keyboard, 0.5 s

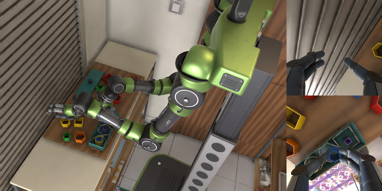R -74 1216 889, 2 100 4, 78 -4 63, 20, tips 0 -19 145, 12 18 146, -12 19 146. L -321 1138 840, -87 46 20, 49 86 14, 45, tips 0 32 145, 12 -30 147, -12 -30 147. Base. Camera 2162, 8 75 66, 99 -11 0

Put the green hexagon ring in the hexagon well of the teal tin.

R> d1 f7 s13 q1 x14 L> a2 f36 s30 i18 q29 l16
